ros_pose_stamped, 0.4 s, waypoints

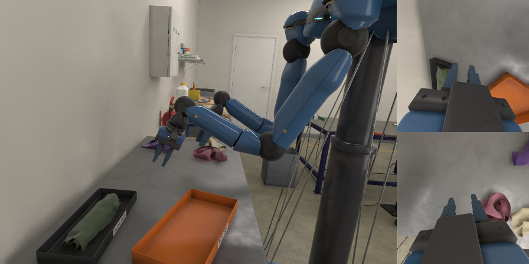R 476 -159 137, 38 0 -93, 38 -91 15, 40. L 608 108 131, 38 -1 -93, -93 3 -38, 27. Base. Camera 417 973 469, 6 -97 -24, -100 -8 5
right_pose: {position: {x: 0.4755, y: -0.1585, z: 0.1366}, orientation: {x: 0.960, y: 0.204, z: 0.187, w: 0.040}}
right_gripper: {position: 0.0398}
left_pose: {position: {x: 0.6082, y: 0.1085, z: 0.1311}, orientation: {x: -0.684, y: 0.704, z: -0.135, w: 0.136}}
left_gripper: {position: 0.0268}
base: {forward: 0.0000, left: 0.0000, turn_left: 0.000}

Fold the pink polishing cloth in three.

right_pose: {position: {x: 0.4326, y: -0.1900, z: 0.1301}, orientation: {x: 0.985, y: -0.022, z: 0.172, w: 0.008}}
left_pose: {position: {x: 0.6083, y: 0.1085, z: 0.1311}, orientation: {x: -0.684, y: 0.704, z: -0.135, w: 0.136}}
base: {forward: 0.0000, left: 0.0001, turn_left: 0.000}
